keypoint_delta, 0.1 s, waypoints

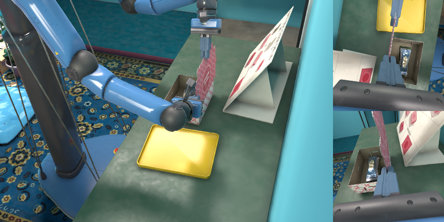R 57 808 963, 33 42 85, 94 -3 -35, 1. L 97 710 1086, -5 90 -43, -93 12 35, 2. Base. Camera 956, -4 66 75, 100 5 0

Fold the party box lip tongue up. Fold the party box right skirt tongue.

R500499499502501499494502502 L499499500497502502506500499 B500499500
